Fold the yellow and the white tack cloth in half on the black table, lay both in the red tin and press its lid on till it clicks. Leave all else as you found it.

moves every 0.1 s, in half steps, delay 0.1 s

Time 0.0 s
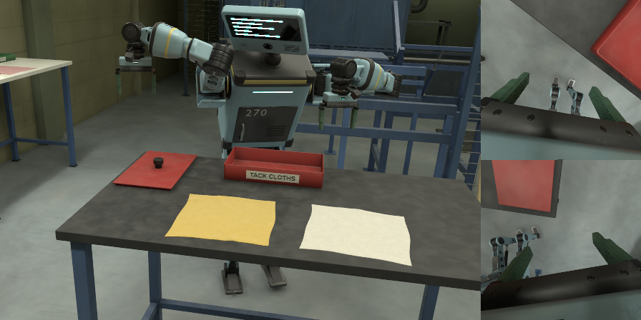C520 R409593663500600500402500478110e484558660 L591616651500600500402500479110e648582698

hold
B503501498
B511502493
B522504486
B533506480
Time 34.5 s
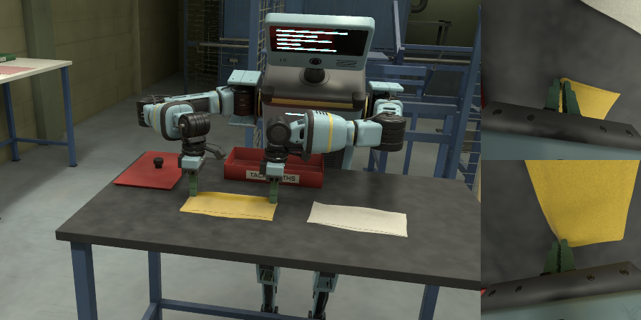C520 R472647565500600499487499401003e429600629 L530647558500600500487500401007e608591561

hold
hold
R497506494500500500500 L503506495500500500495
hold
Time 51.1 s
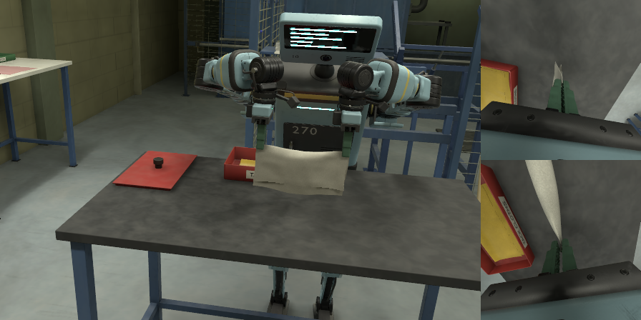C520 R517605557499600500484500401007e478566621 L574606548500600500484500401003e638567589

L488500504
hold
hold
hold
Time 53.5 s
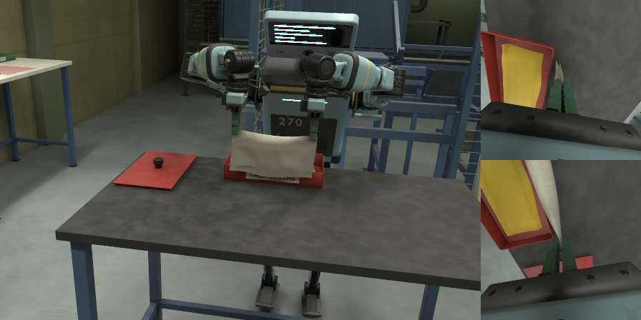C520 R502605588499600500484500401007e464565653 L559606579500600499484499401003e624567619

L498498502500500500500
hold
hold
hold
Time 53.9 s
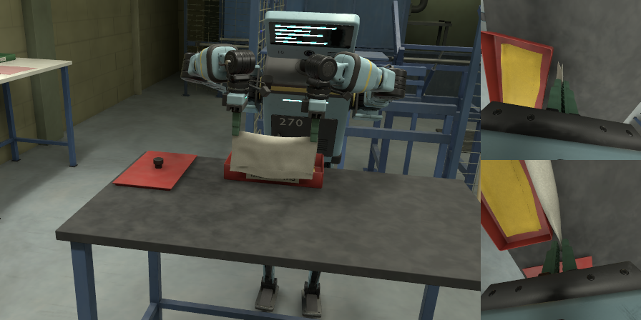C520 R502605587499600500484500401007e464565652 L559606579500600500485500401003e624567618

hold
hold
hold
hold
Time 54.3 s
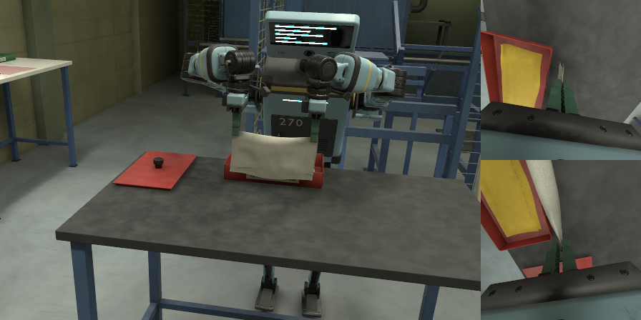C520 R502605587499600500484500401007e464565653 L559606579500600500485500401003e624567618

hold
hold
hold
hold
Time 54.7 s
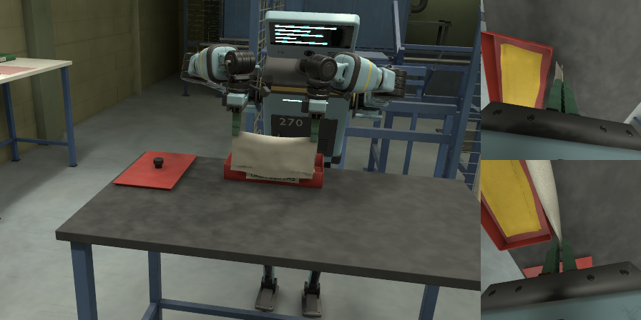C520 R502605587499600500484500401007e464565653 L559606579500600500485500401003e624567618

hold
hold
hold
hold
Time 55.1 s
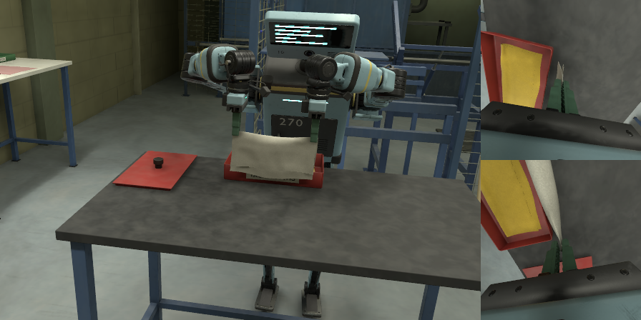C520 R502605587499600500484500401007e464565653 L559606579500600500485500401003e624567618

hold
hold
hold
hold
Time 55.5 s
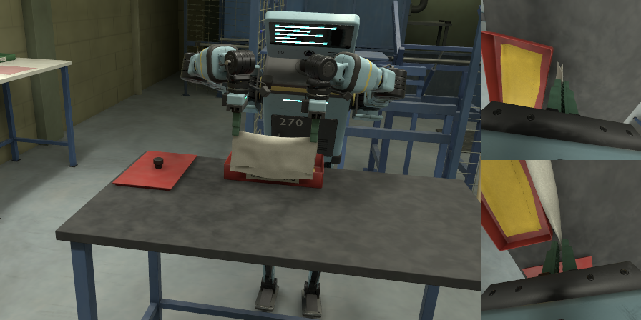C520 R502605587499600500484500401007e464565653 L559606579500600500485500401003e624567618

hold
hold
hold
hold
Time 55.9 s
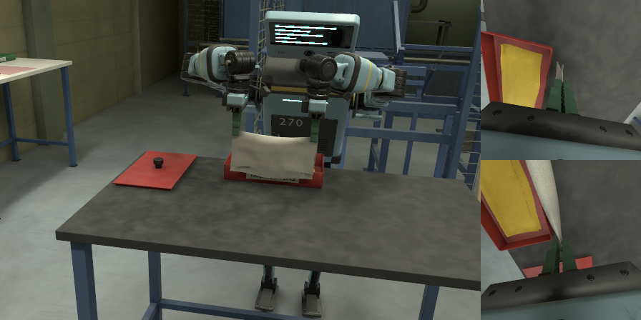C520 R502605587499600500484500401007e464565653 L559606579500600500485500401003e624567618

R503524520 L501522518
R505548540500500498500 L502544538
R506564562 L506560560
R511564577e445522537 L508562576
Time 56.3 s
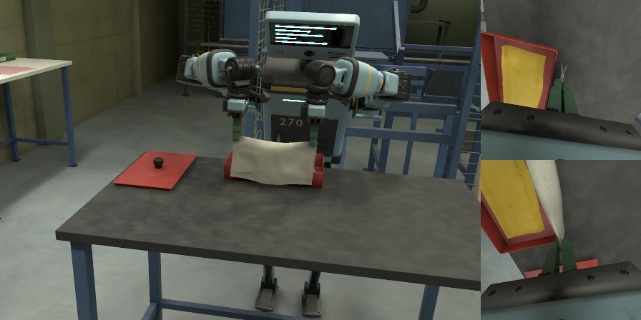C520 R502612593500600500484500401007e460568654 L560612584500600500485500401003e627569617

R514562587e450518539 L512560587
R515554591e454520538 L515552591
R515546589500500498500e460516537 L515544589
R512538585 L512540585
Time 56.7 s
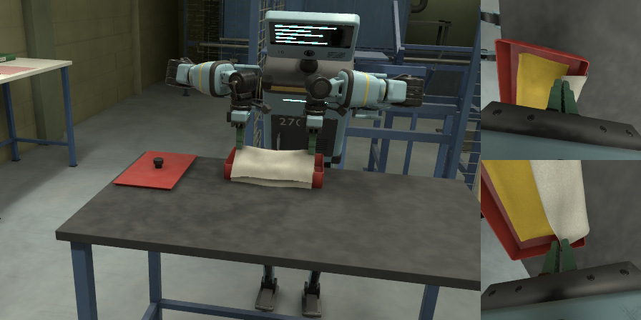C520 R505624612500600500484500401007e449572662 L562625603500600500484500401003e638573616

R510538575 L510540575
R510546563 L510546563500500500500
R508556549 L508556549
R506558536502500500510 L506558536500500500514e499522496
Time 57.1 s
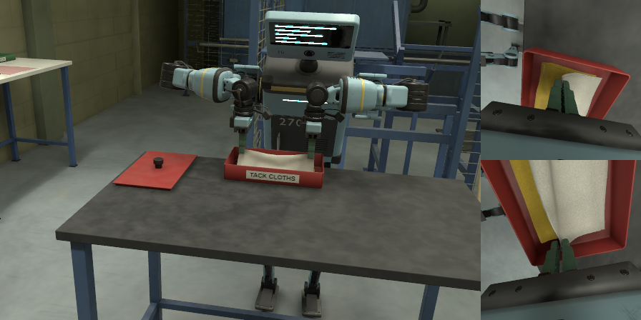C520 R508633627500600499484499401007e443576669 L565634618500600500484500401003e642576616

R504548524 L502546522e497516496
R502532514 L502530514e500512498
R501514506 L501516506e498508498
R500506502 Le500504500
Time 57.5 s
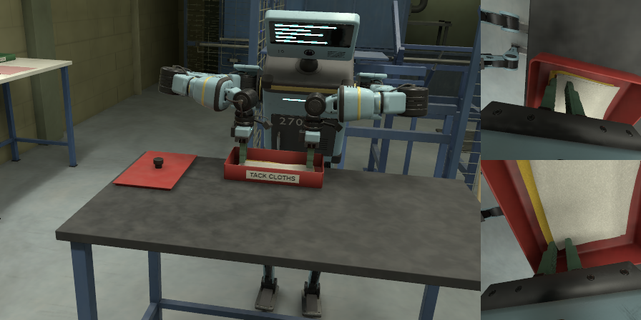C520 R508643632500600500484500401017e441580669 L565643623500600500484500401017e642580615

L500498500
R500500500
hold
hold
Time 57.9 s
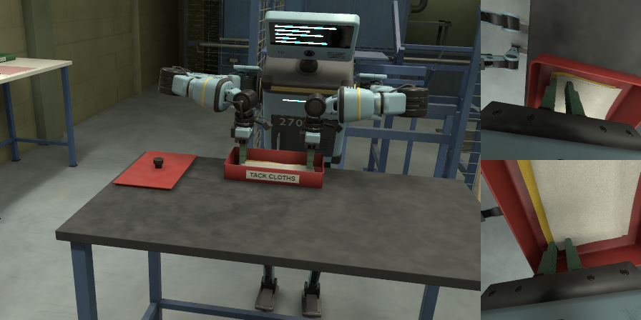C520 R509642632500600500484500401017e441581669 L566643623500600500484500401017e643580615

hold
R500492502 L500492500
R500476500498498500500 L500476500
R499446492e503470506 L499446492
R491422485e507458507 L504420485
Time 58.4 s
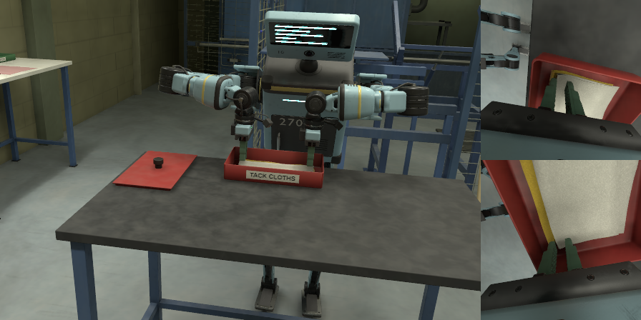C520 R508639631500600499485499401017e441580670 L566639622500600500484500401017e643579615

R466430479502494500500e493476519 L532424483502500500500
R436456478502486502507e477498534 L564442481
R417480479500480502500e471508543 L586462482
R416494482500478500511 L595474484
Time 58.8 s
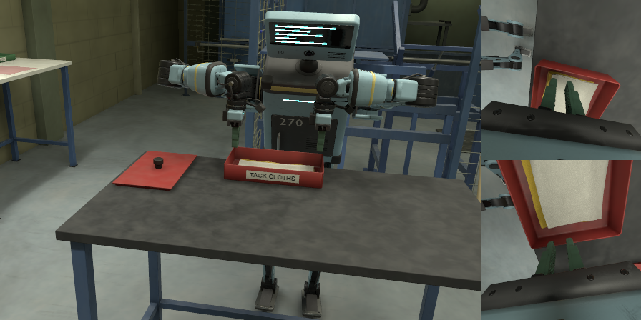C520 R499626627500600500492500400024e440575674 L574625618500600501484500401017e650573618

R416500482500478500500 L599480488500500498500
R414502482500478502508 L599482486
R414500482500480502500 L599480486e586504544
R416500482500480502508 L601480485e583502551
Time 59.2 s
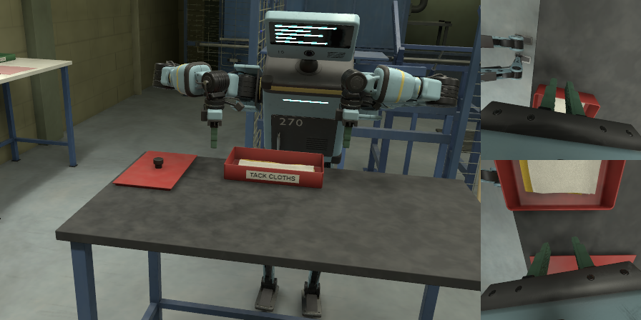C520 R481626623500600500508500400040e434579683 L595620615500600500484500401017e670574625

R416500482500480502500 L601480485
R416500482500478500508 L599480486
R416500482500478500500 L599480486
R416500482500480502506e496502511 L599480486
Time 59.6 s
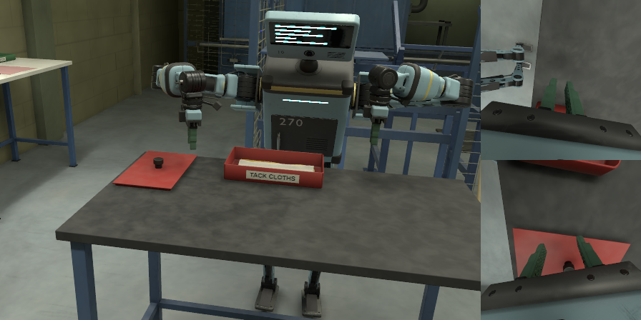C520 R462626619501600500524499403056e431581688 L617616612500600501484501401017e687576636

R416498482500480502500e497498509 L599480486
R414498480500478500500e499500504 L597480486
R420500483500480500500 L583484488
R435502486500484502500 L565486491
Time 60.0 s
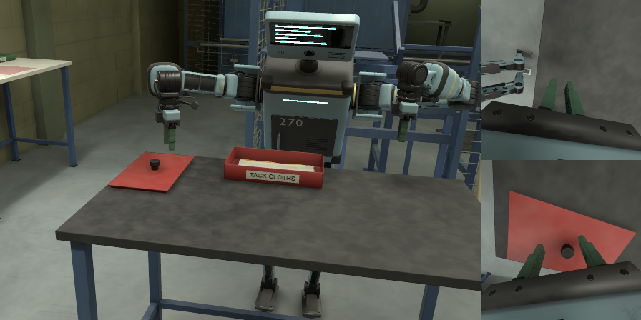C520 R444626615501600500539500408062e430582690 L638611609500600500484500401017e699579648

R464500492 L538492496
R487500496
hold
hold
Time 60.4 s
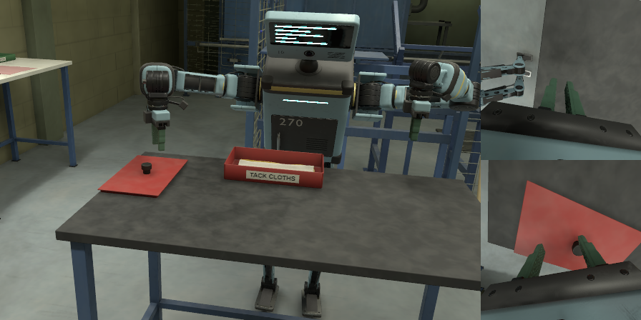C520 R437626613500600500543500410062e430582690 L645610608500600501484501401017e702581653

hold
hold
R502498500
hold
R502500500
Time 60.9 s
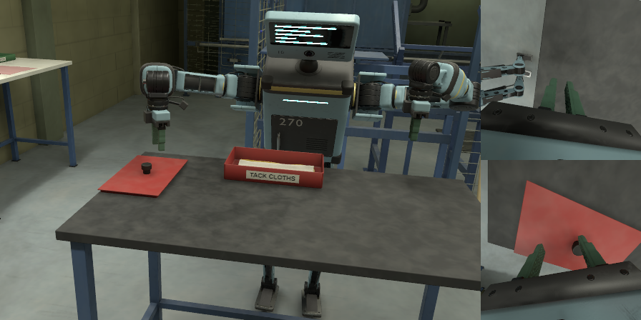C520 R437626613500600500543500410062e430582690 L645610608500600501484501401017e702581653

hold
L500500500500502500500
hold
R494504489
R482512466
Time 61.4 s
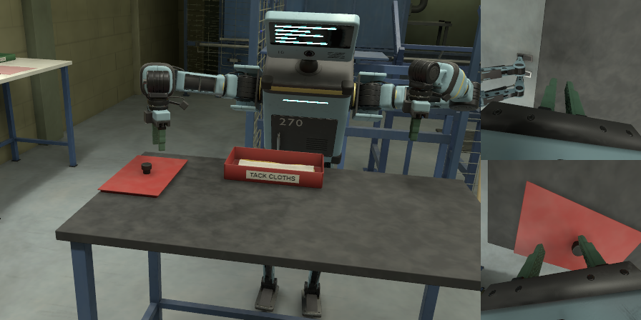C520 R438626613500600500543500410062e430582690 L645610608500600500483501401017e702581653

R473522448500498500503
R465534437
R471544446500500500491
R485556470e514514471
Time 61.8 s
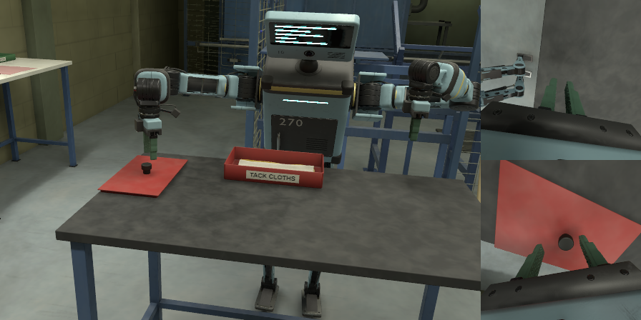C520 R432632602500600500544500410065e434583680 L645610608500600501483501401017e702581653

R494556491500500500493e503514491 L500500500
R498548500e498514500
R500532500
R500514500
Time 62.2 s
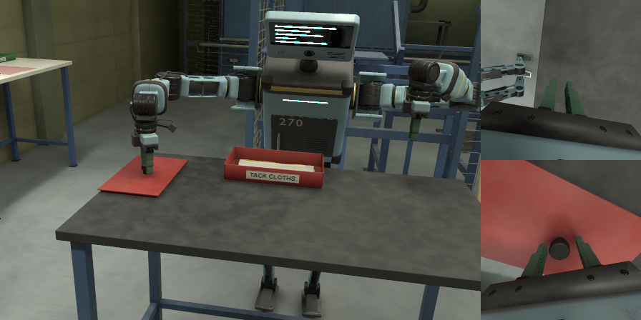C520 R430643600500600500544500410053e436586677 L645610608500600501483501401017e702581653

hold
hold
R500500500500500500464
hold
